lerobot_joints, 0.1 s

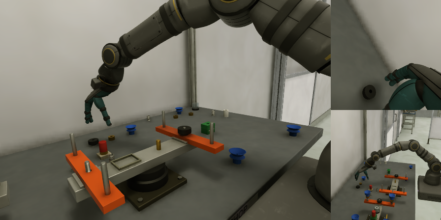R joints -8 44 13 69 -13 33 4, 636 189 85, -1 -1 -100, 94 33 -2, 80, tips 13 -7 104, 18 86 105, 3 86 106. Torso joints 519. Base. Camera 58 380 247, 76 -61 -23, -63 -77 -6
{"j1.pos": -8.4, "j2.pos": 43.5, "j3.pos": 13.2, "j4.pos": 68.8, "j5.pos": -12.7, "j6.pos": 32.7, "j7.pos": 3.9, "grip.pos": 100, "thumb_x.pos": 12.5, "thumb_y.pos": -7.2, "thumb_z.pos": 104.3, "index_x.pos": 17.9, "index_y.pos": 85.8, "index_z.pos": 105.4, "middle_x.pos": 3.3, "middle_y.pos": 85.5, "middle_z.pos": 105.6, "t1.pos": 519.2, "forward.pos": 0.0, "left.pos": 0.0, "turn_left.pos": 0.0}

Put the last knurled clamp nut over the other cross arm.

{"j1.pos": -1.5, "j2.pos": 56.2, "j3.pos": 25.3, "j4.pos": 54.0, "j5.pos": -9.8, "j6.pos": 37.9, "j7.pos": -18.9, "grip.pos": 99, "thumb_x.pos": 12.6, "thumb_y.pos": -7.2, "thumb_z.pos": 104.5, "index_x.pos": 18.0, "index_y.pos": 85.2, "index_z.pos": 105.7, "middle_x.pos": 3.3, "middle_y.pos": 85.9, "middle_z.pos": 105.9, "t1.pos": 519.2, "forward.pos": 0.0, "left.pos": 0.0, "turn_left.pos": 0.0}
